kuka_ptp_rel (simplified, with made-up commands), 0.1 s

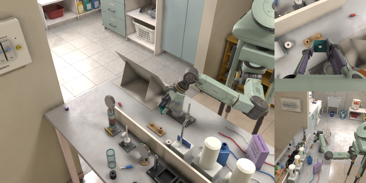R joints -24 98 68 94 91 84 -34, 765 -293 1024, 31 -39 -87, -64 -76 12, 35. Torso joints 620. Base. Camera 1626 188 1944, -61 -47 -64, -60 80 -1

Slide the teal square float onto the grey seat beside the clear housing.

PTP_REL {A1 -2.05, A2 1.37, A3 -0.65, A4 2.75, A5 0.01, A6 1.23, A7 -5.22}
GRIP(29.1)
